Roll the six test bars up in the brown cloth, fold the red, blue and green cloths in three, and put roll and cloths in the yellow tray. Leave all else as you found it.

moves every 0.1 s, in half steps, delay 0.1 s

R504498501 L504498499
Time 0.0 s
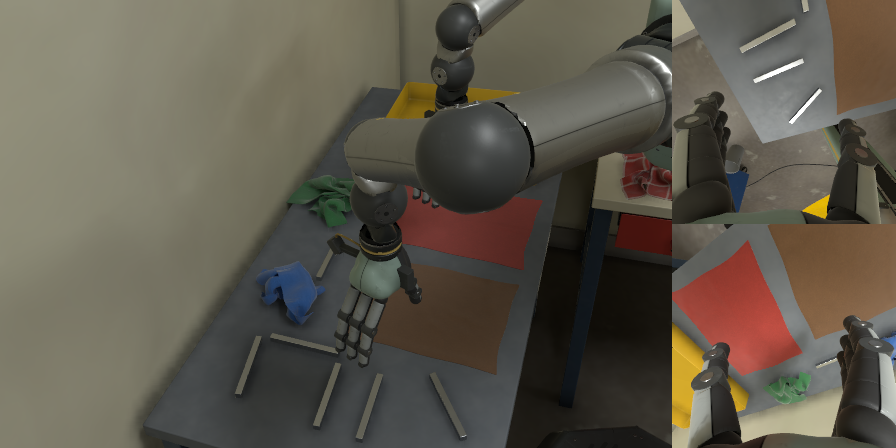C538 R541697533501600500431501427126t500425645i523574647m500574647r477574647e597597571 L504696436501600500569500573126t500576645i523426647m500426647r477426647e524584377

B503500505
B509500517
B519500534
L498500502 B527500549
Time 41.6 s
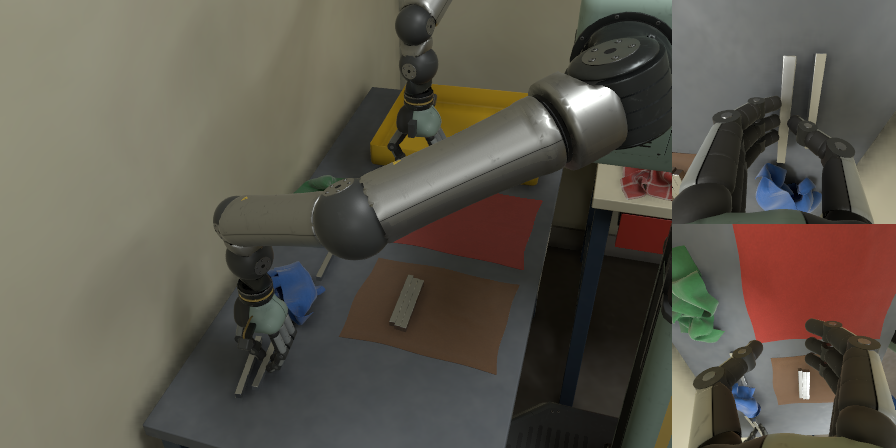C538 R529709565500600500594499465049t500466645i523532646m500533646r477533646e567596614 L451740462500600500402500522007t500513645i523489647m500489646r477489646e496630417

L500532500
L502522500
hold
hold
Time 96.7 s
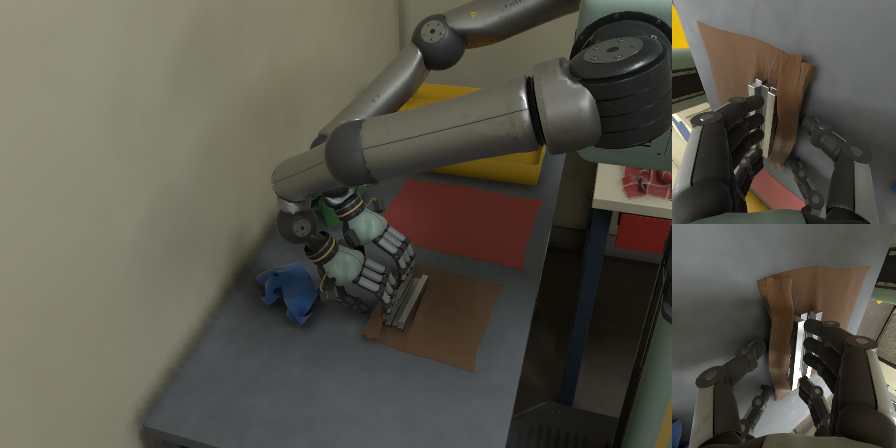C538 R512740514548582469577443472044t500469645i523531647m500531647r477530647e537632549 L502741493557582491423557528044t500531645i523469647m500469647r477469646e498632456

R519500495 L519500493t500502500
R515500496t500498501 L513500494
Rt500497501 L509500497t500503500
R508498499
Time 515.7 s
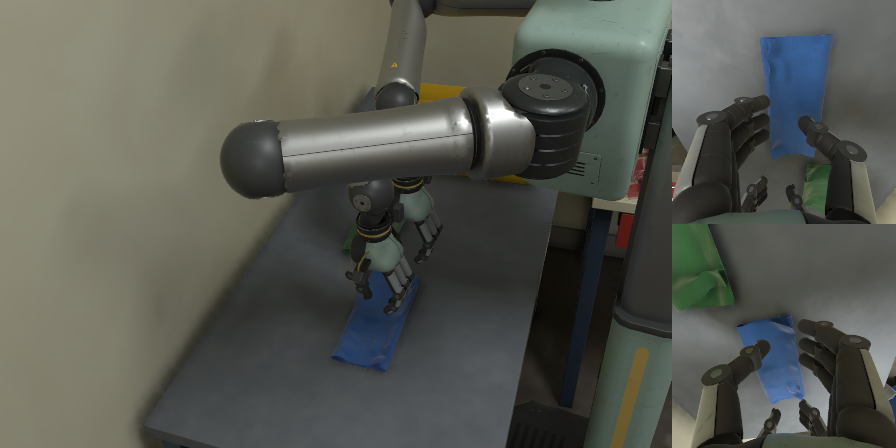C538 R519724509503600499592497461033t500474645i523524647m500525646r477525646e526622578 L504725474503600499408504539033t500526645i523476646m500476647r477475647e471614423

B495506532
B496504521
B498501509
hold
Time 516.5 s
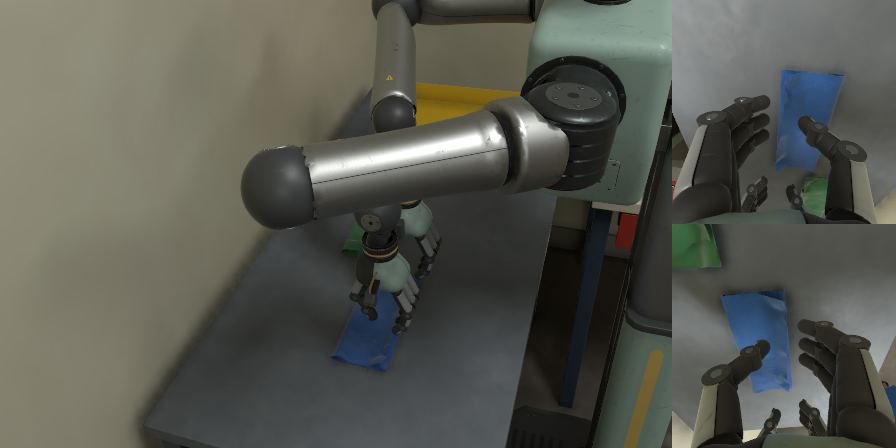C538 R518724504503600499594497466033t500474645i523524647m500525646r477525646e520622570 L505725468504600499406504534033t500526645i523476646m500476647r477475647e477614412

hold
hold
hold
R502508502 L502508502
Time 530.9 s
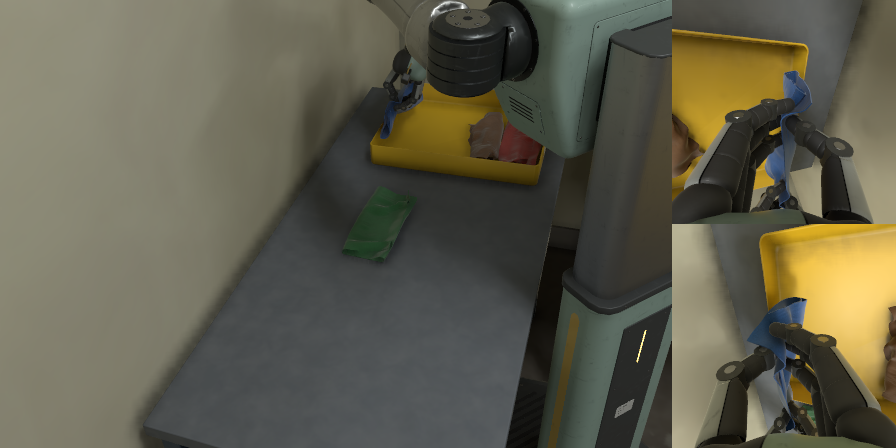C538 R538713678475596509591526467000t500491644i523493643m500508648r477498644e613612630 L526714644475596509410474534001t500511644i523502643m500493648r477501645e514613577

R514528498 L504532489
R504534503 L495534493
R489528506502502502500 L480528497500500502500
R476516510 L469518501501500504500
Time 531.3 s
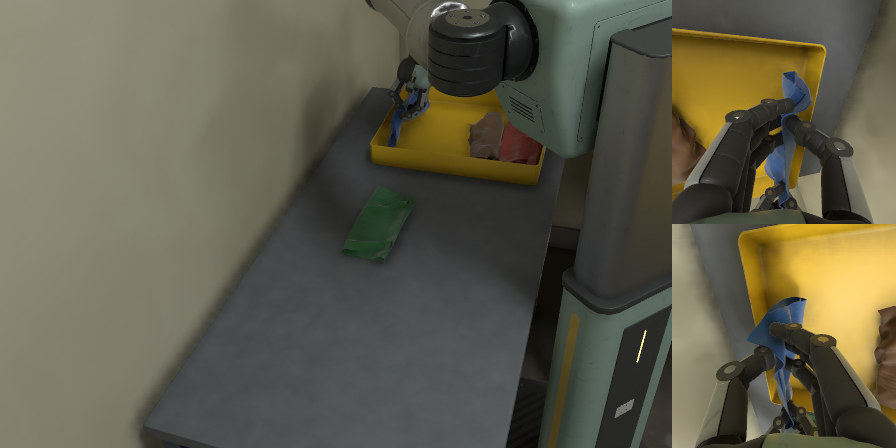C538 R539721678476597508591525467000t500491644i523493643m500508648r477498645e611617629 L526721643476597508409475534001t500511644i523502643m500493648r477501645e516617577

R476506512504502503500 L469510501
R481502507504502503500 L476504500502500502500
R491498505 L485502495
hold
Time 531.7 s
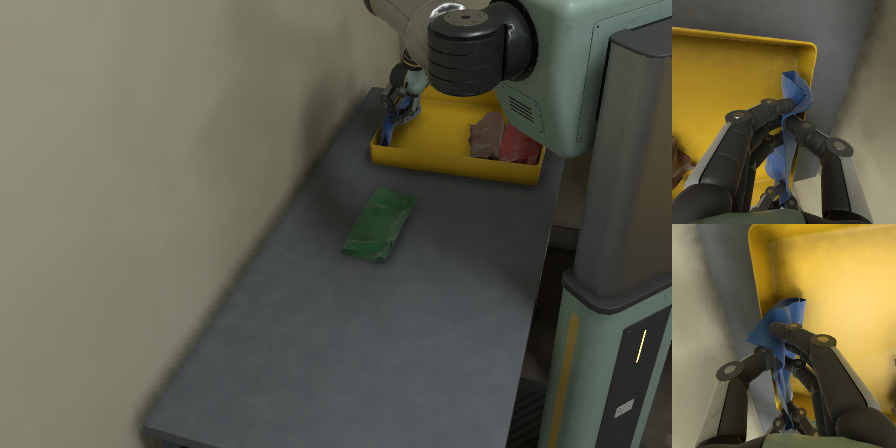C538 R534722680474596509590527467000t500491644i523493643m500508648r477498645e606620626 L522723645475596510410473534001t500511644i523502643m500493648r477501645e515619577

L497498493500498502500
hold
hold
hold
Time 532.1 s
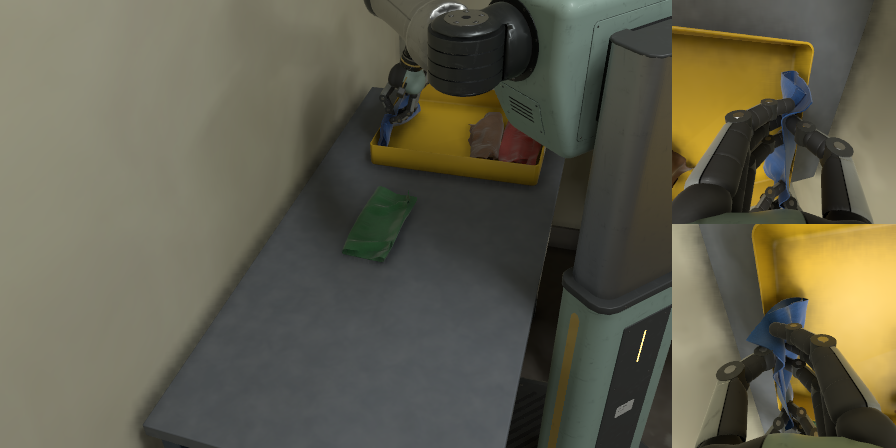C538 R534722680474596509590527467000t500491644i523493643m500508648r477498645e606620626 L521723645474596509410472533001t500511644i523502643m500493648r477501645e516619577

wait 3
R500496502502500502500 L495500493502496502500
R493498505501496504500 L493500495501490506500
R486500508503492509500 L490502496502484511500
R482500509505490509500 L488504498504482515500
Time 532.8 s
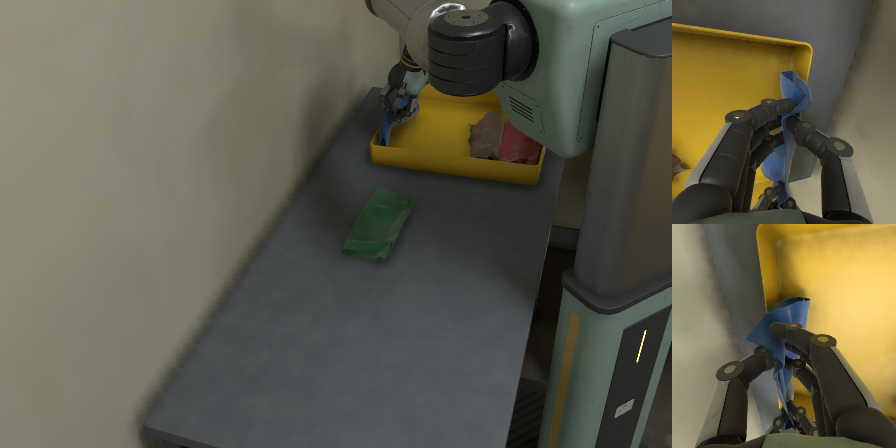C538 R532722681472596509591530470000t500491644i523493643m500508648r477498645e605622626 L520723645471595509409469529001t500511644i523502643m500493648r477501645e519620578

R480498511505488509500 L490510496502486512500
R478500510504488511500 L495516493503492509500
R489510506503492509500 L497520491
R500520500503498507500 L502520490499500504500
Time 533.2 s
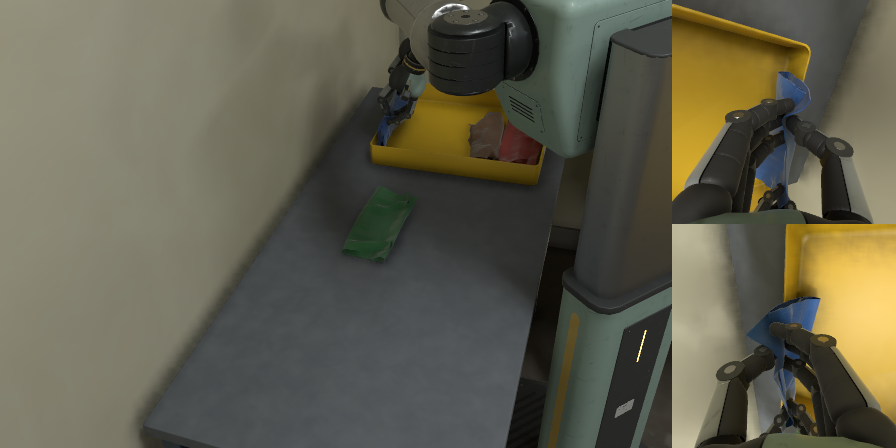C538 R527724683464593508591537479000t500491644i523493643m500508648r477498645e603626624 L519726646463592509410462520001t500511644i523502643m500493648r477500645e524624579

R512518498503504505500e511526504 L508514487499504504500
R523514494502506502500e522518512 L517510485500506502500
R530510493500508500500e528506513 L519508483500506500500
R530506491500508500500 L517508483
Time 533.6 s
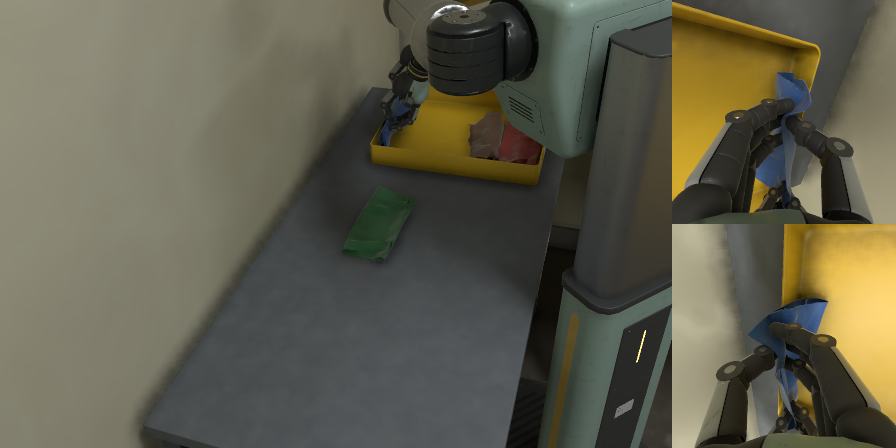C538 R530728682462592509589539478000t500491644i523493643m500508648r477498645e609628627 L522729645462592510411460523001t500511644i523502643m500493648r477500645e525626579

R528502491500508500500 L515508482500504500500
R528504491500508500500 L517510483498506500500
R530506491500508500500 L515512484498506500500
R530508491502508500500 L517514485500506500500
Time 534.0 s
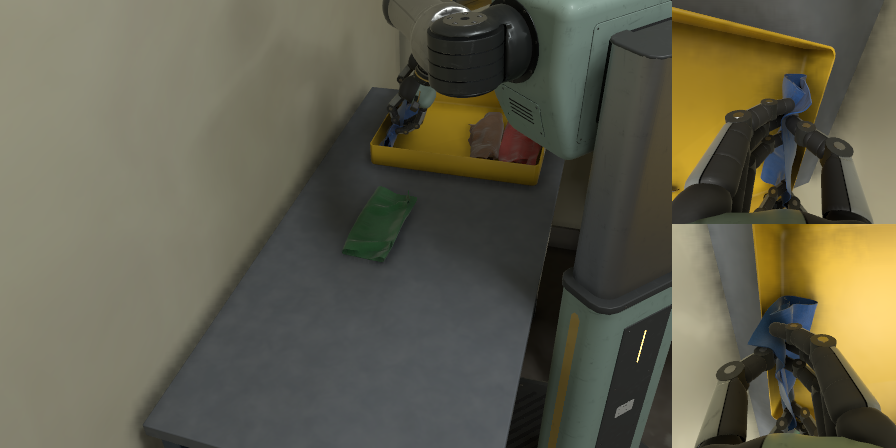C538 R535730680462592510588539475000t500491644i523493643m500508648r477498645e616627630 L525731644462592511412461526001t500511644i523502643m500493648r477500645e525627579

R528510493502508500500 L517514485500506500500e500518498
R526510492500508500500 L515514486500506500500e497524495
R526512490500508500500 L513514486500506500500e500520498
R526512490500508500500 L511516486e508512499
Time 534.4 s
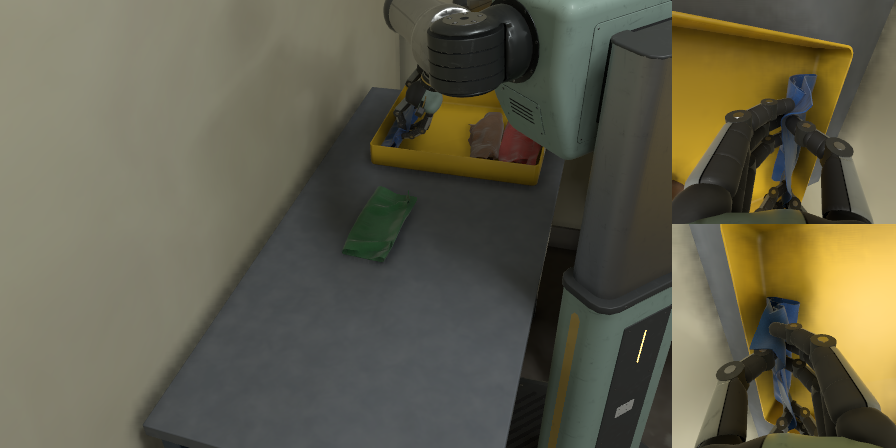C538 R540733678463592512587539471000t500491644i523493643m500508648r477498645e623627632 L529734642463592513413461530001t500511644i523502643m500493648r477500645e525630578

R526514492500508500500 L510516488500504500500e508510499
R523514494 L510516488e508514499
R519518493 L510518488e509522497
R517518495500504498500 L510518488e509524495
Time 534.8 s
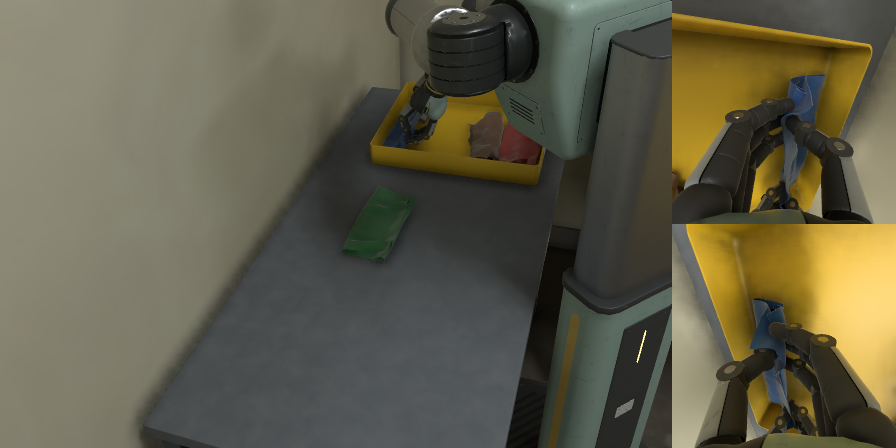C538 R545737676463592513586539468000t500491644i523493643m500508648r477498645e627629633 L532738641463592514414460532001t500511644i523502643m500493648r477500645e527632578

R515516494 L506516489e507522495
R511510498 L504510490500502500500e503518496
R509504497
hold
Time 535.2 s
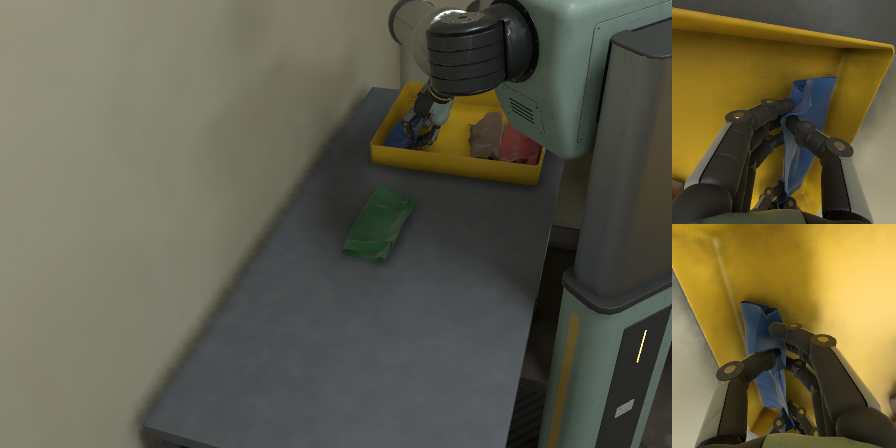C538 R547740675464592514586539467000t500491644i523493643m500508648r477498645e627630633 L534741640463592514414460533001t500511644i523502643m500493648r477500645e527635577

hold
hold
R504496501499502496500t500508496i500503501m500491496r500500499 L499498492497500495500t500490495i500498501m500509496r500502498
R504494501497502491500t500496499i500516503m500503498r500513501 L501498492495500491500t500502499i500486503m500496499r500489501
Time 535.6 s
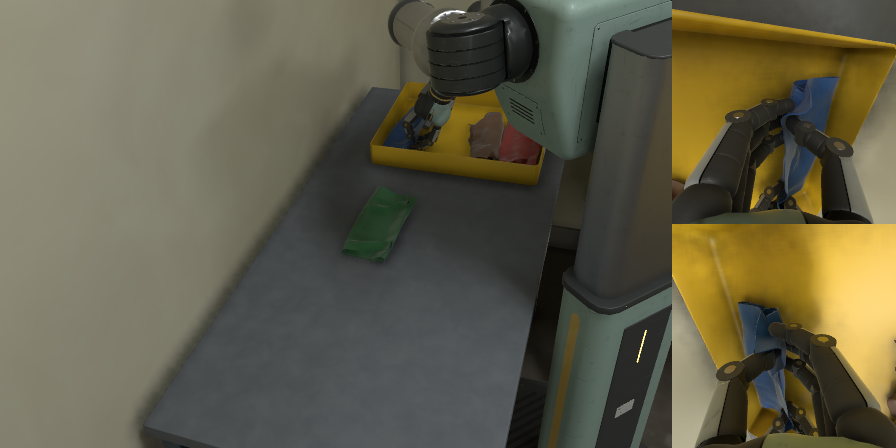C538 R547740675464592513586538467000t500491644i523493643m500508648r477498645e627630632 L534741640463592514414461533001t500511644i523502643m500493648r477500645e527635577

R504494499498502489500t500482501i500531504m500517499r500521502 L501498492496500489500t500516501i500477503m500483499r500480501
R505496497498502489500t500477501i500533502r500525501 L501498492496500489500t500521501i500475502m500480499r500476501
R503498494496502489500m500519500r500521501 L501496494496500489500t500520501i500480501m500480499r500480500
R505496495496500489500t500488501i500513500r500515500 L503496494496500489500t500512501i500486501m500488500r500485501
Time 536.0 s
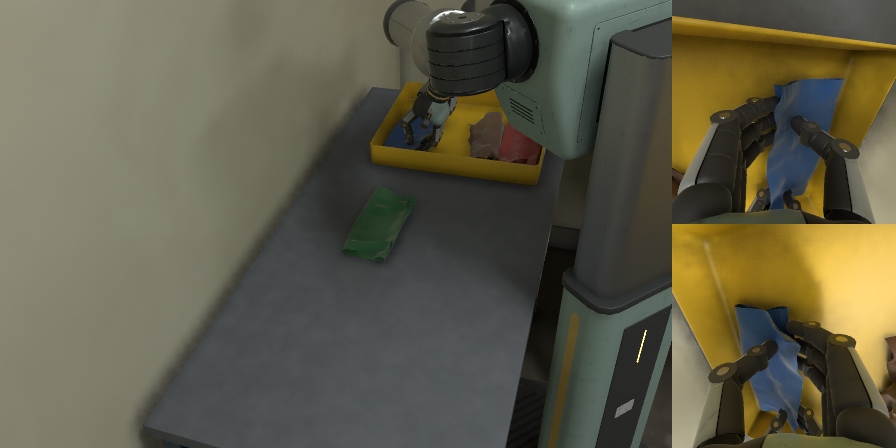C538 R549740676472595511589530465033t500473644i523525647m500524647r477522646e622629632 L535741639472595510411470535034t500527645i523478646m500475647r477478646e524634577

R503496492496500489500 L503496494498500489500t500505500r500491500
R503496494498500489500m500503500r500504500 L503496494498500489500m500498500
R503498494498500489500i500501500 L503498494496500489500i500498500r500498500
R505498495496500489500 L505498497496500489500
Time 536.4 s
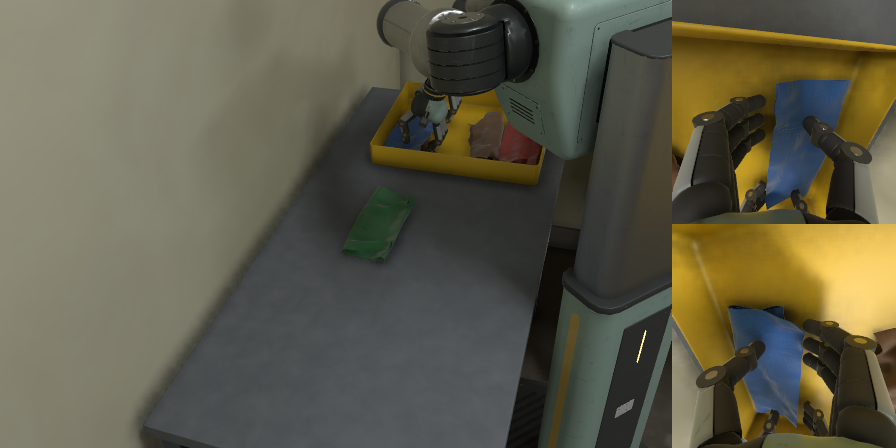C538 R550740675479597509591522465044t500468645i523530647m500530646r477530646e617629630 L536741639479597508409478535045t500532645i523470647m500469646r477469646e521634576

R505496495495500491500 L505498495496500489500
R505496495496500489500 L505496495497500491500
R507496495498500489500 L505496495497500491500
R505494493498500489500 L505494495496500489500
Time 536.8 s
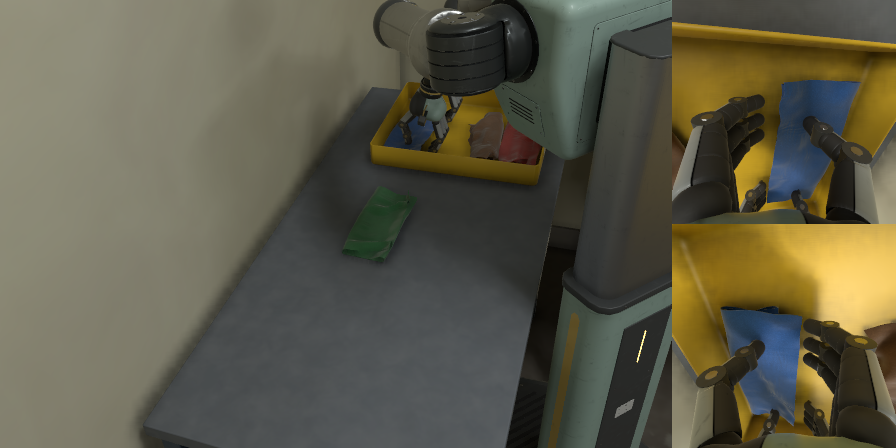C538 R551740674487599505592514464044t500468645i523530647m500530646r477530646e611629628 L537741639486599505408485536045t500532645i523470647m500469646r477469647e519634576

R509494495496500489500 L505496493496500489500
R505496495496500489500 L505496495496500489500
R507498495498500489500 L505496495496500489500
R507496493497500491500e458528473 L505496495497500491500
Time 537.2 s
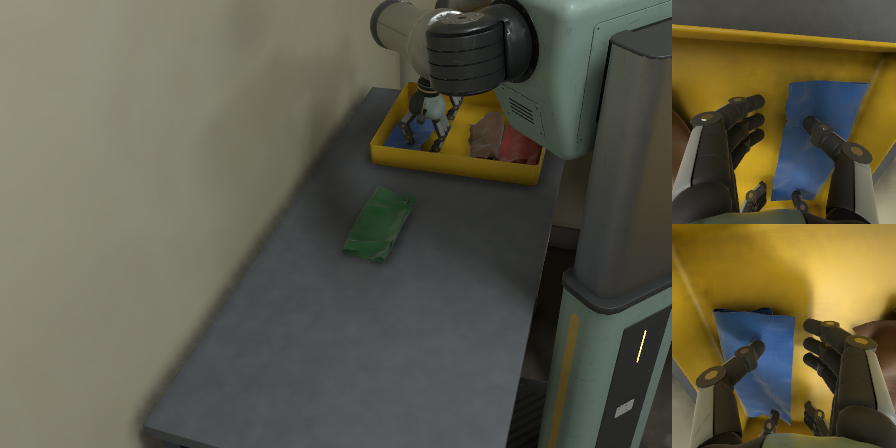C538 R552740674494600503593506464044t500468645i523530647m500530646r477530646e604631624 L538740638494600502407494536045t500532645i523470647m500469646r477469647e518634576

Re469526479 L503498494499500494500
R503496492498500498500
R505496495500500498500
hold
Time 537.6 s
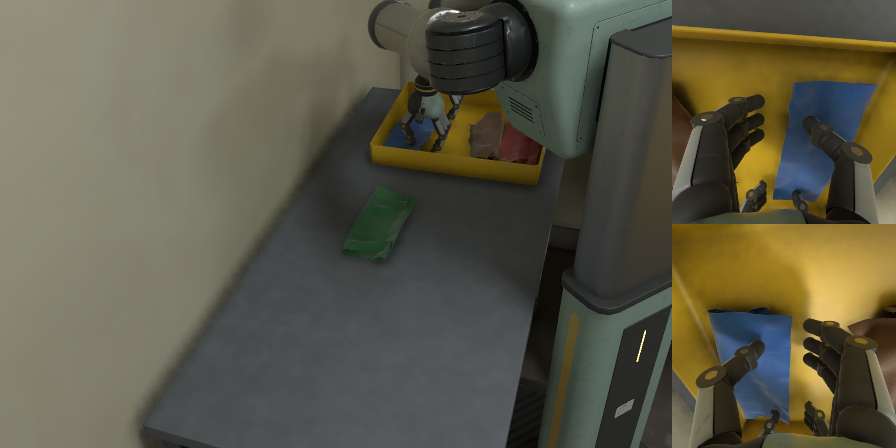C538 R552739674497600501593503464044t500468645i523530647m500530646r477530646e600633621 L539740638497600501407497536045t500532645i523470647m500469646r477469647e518634575

hold
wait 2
R503496494 L499496496
R503496492
L499498496
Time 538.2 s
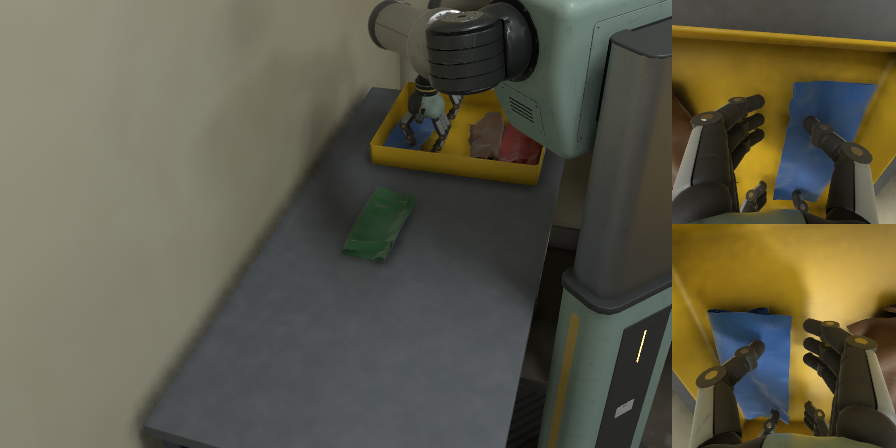C538 R552739674497600501593503464044t500468645i523530647m500530646r477530646e601633622 L539740638497600501407497536045t500532645i523470647m500469646r477469647e517634575

hold
hold
hold
R503478492t500504500i500496500m500497500r500497500 L501478494t500496500i500504500m500503500r500504500
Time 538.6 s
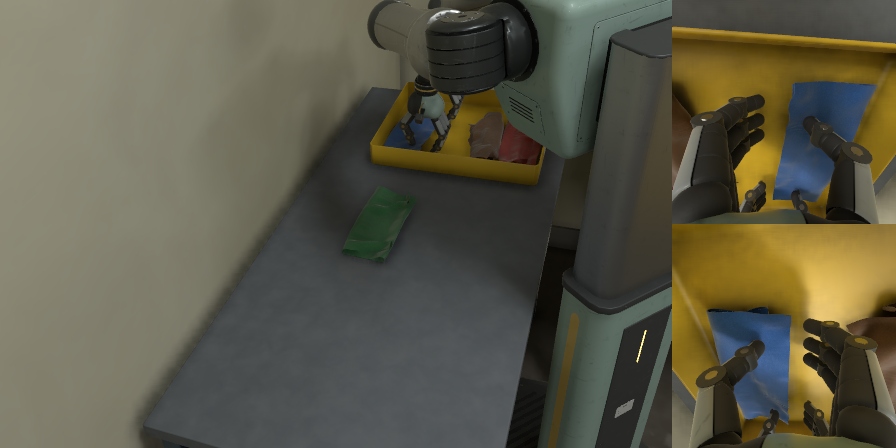C538 R552739673497600501593503464044t500468645i523530647m500530646r477530646e601633622 L539740638497600501407497536045t500532645i523470647m500469646r477469647e517634575

R503456492500500498500t500505500i500495500m500495500r500495500 L501456492t500495500i500506500m500505500r500505500
R505432493498500498500t500505500i500495500 L499434492498498498500t500495500r500505500
R504418489498498498500t500501500i500499500m500500501r500500501 L500420488t500499500i500501500m500500501r500501500e474450500
R501412482499498496500t500505499i500497500m500498500r500498500 L499412482499498496500t500495499i500503499m500502500r500503499e467432501
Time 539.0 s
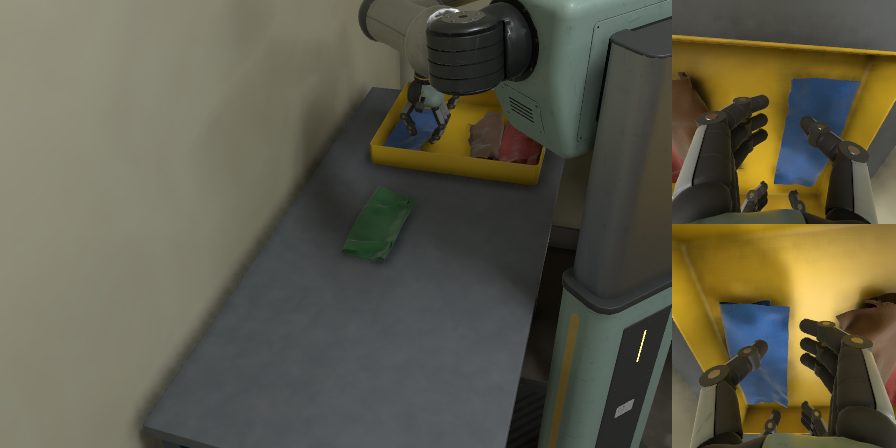C538 R553724673498600501594502465037t500472645i523526647m500527647r477527647e606623627 L539725636498600500406498535037t500528645i523475647m500473647r477474647e511626575

R495422469t500501500i500499500m500499500r500499500 L495420469t500499500i500501500m500501500r500501500e461430493
R485446443498500498500t500503499i500498499r500498499 L485446445t500497500i500502500e443452478
R479476421t500500501i500499500m500498500r500499500e508474503 L477476423498500498500t500500501i500500501m500502500r500501500e429476466
R473492410t500499500i500501500r500499500 L472490412i500499500r500501500
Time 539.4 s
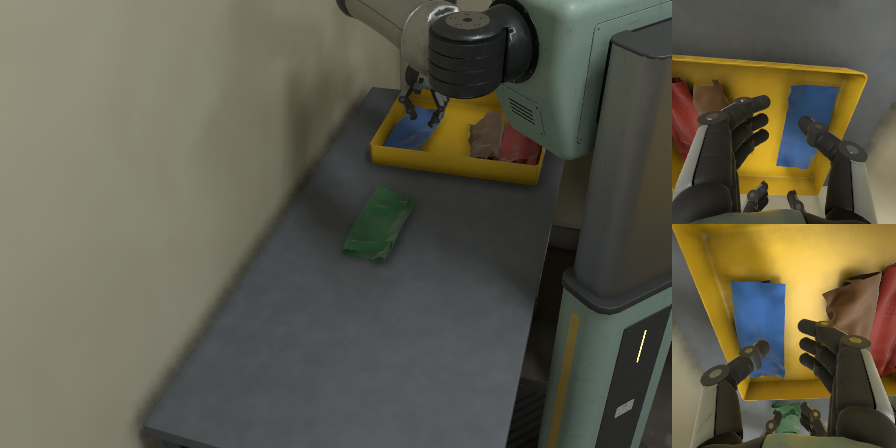C538 R549714660500600501594500465033t500474645i523524646m500525647r477525646e610613629 L535716624500600500406500535033t500526645i523476647m500475647r477475646e498615570

R470492412t500499500i500501500m500499500 L470494414t500501500i500499500e434482458
R473496410498500500500 L470496412e444476458
R474496412 L474494414e445482456
R474494412 L474494412e449488455
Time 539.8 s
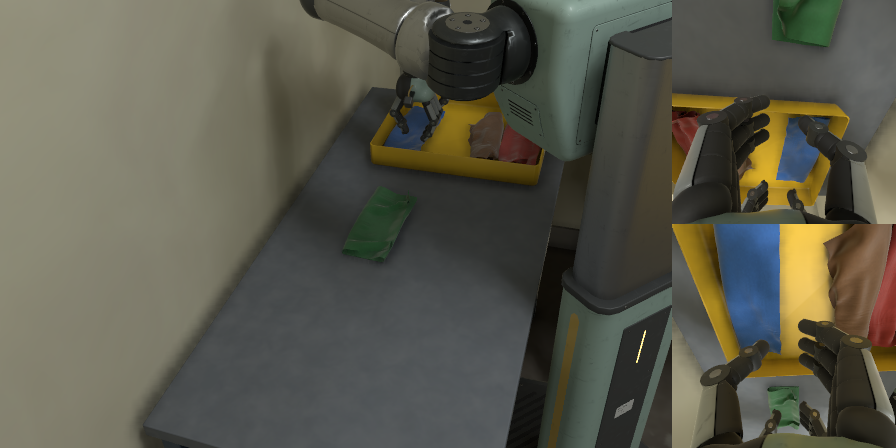C538 R543713642500600501594500465033t500474645i523525646m500524647r477525646e610612629 L529715605500600500406500535033t500526645i523475647m500476647r477476646e484610560

R472494412 L474496412e448494451
R474496412 L474496414
R474498412 L474498414
R474502412 L474500414
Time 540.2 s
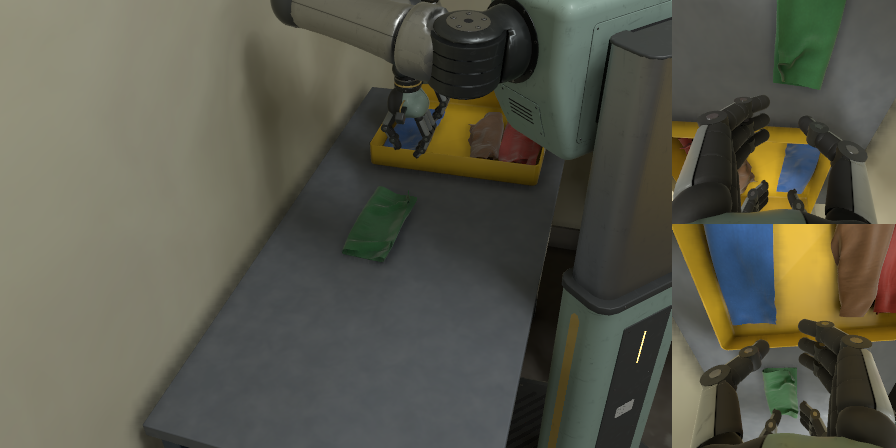C538 R538713625500600501594500465033t500474645i523525646m500524647r477525646e605612627 L524714589500600500406500535033t500526645i523475647m500476647r477476646e472609548

R474506412 L474506412
R476510415 L476512415
R476514415e456506474 L478516417
R478518415e452498470 L478518417
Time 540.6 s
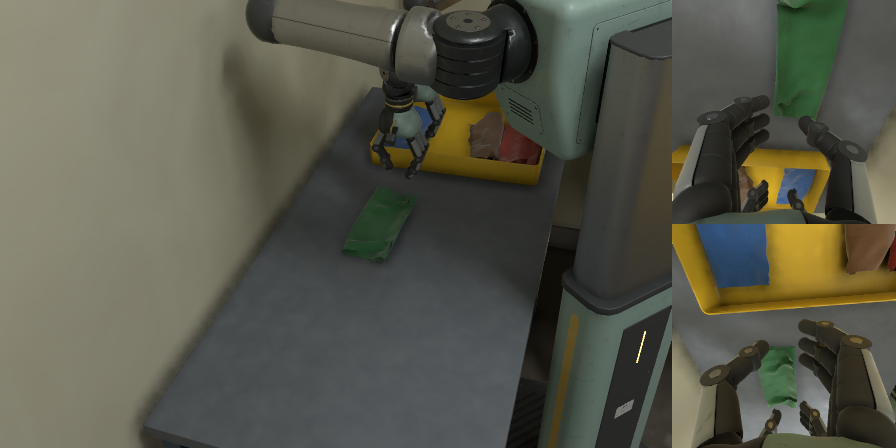C538 R532715607500600501594500465033t500474645i523525646m500524647r477525646e597614622 L518717571500600500406500535033t500526645i523475647m500476647r477476646e463611535

R478518415e453506468 L478518417
R478518415e455518466 L478518415
R478520417e453524464 L477518419
R480532424e458532462 L480530424
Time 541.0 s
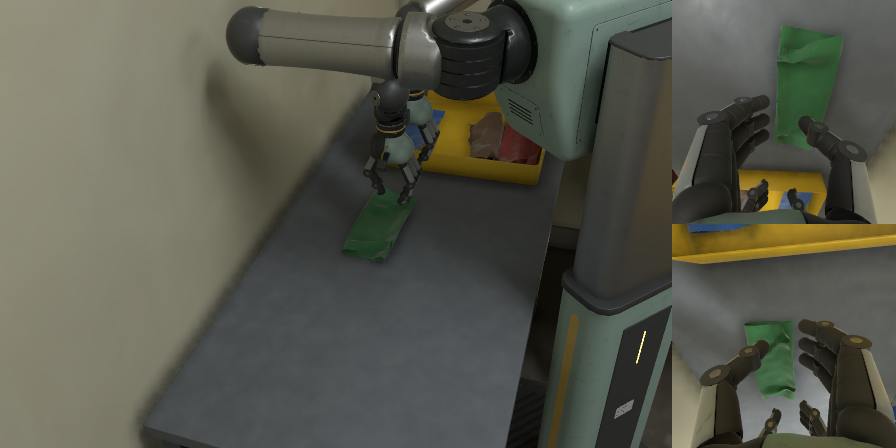C538 R526720589500600501594500465033t500474645i523525646m500524647r477525646e587617615 L512721553500600500406500535033t500526645i523475647m500476647r477476646e457615520

R484540438 L484542436
R492546464 L492548462
R498542488e492538486 L498542488
R504526499 L502524500
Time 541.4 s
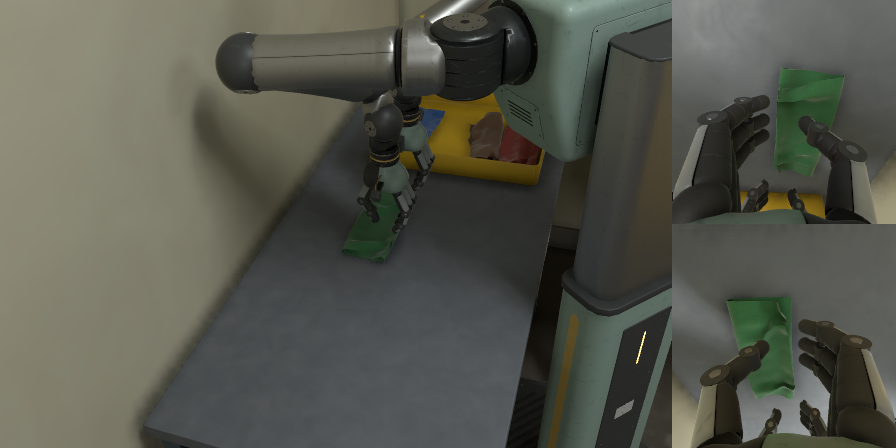C538 R523729580500600501594500465033t500473645i523525646m500524647r477525646e582624609 L509730544500600499406500535033t500526645i523475647m500476647r477476646e455621512

L504506503
hold
hold
hold
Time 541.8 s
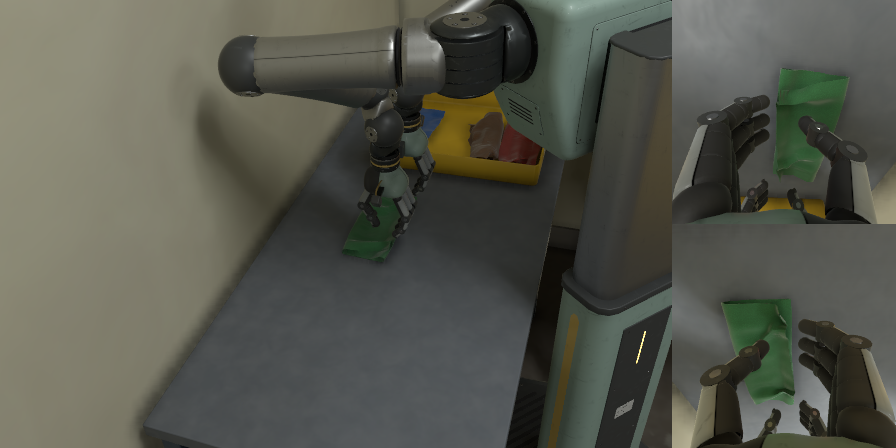C538 R523730580500600501594500465033t500473645i523525646m500524647r477525646e582625609 L510731544500600499406500535033t500526645i523475647m500476647r477476646e455621512

hold
R502500502 L504498503
R501500504 L505498505
hold
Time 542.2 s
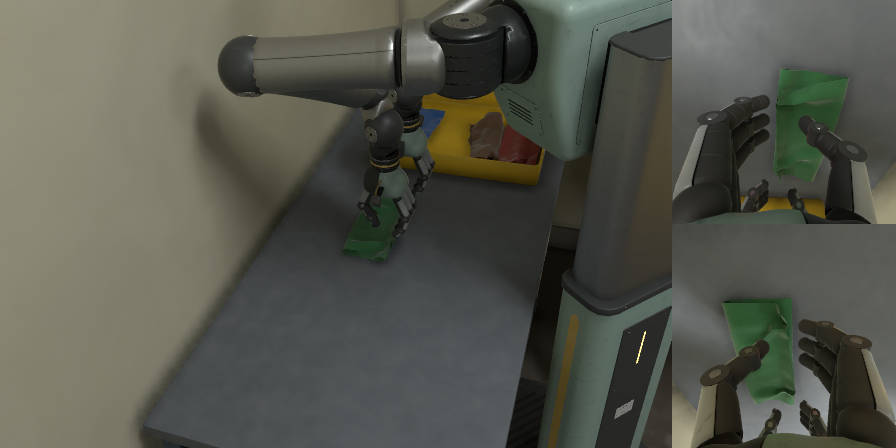C538 R523730580500600501594500465033t500473645i523525646m500524647r477525646e582625609 L510731545500600499406500535033t500526645i523475647m500476647r477476646e455621513

hold
hold
R504502503 L503502494
R503508507498500498500 L503506492
